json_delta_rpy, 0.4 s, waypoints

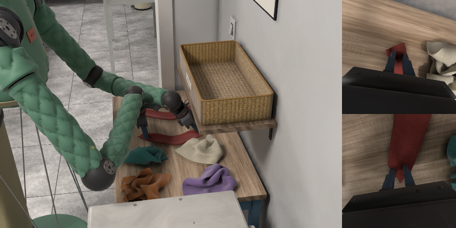R 544 61 796, 17 0 -98, 1 -100 0, 24. L 792 52 798, 60 0 -80, 1 -100 0, 19. Base. Camera 495 -1550 1871, 9 85 -52, 99 -12 -3

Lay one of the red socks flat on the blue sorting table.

{"right": {"position": {"x": 0.8, "y": -0.7, "z": -1.2}, "grip": 0.12}, "left": {"position": {"x": -0.1, "y": 0.3, "z": -1.5}, "grip": 0.10}}
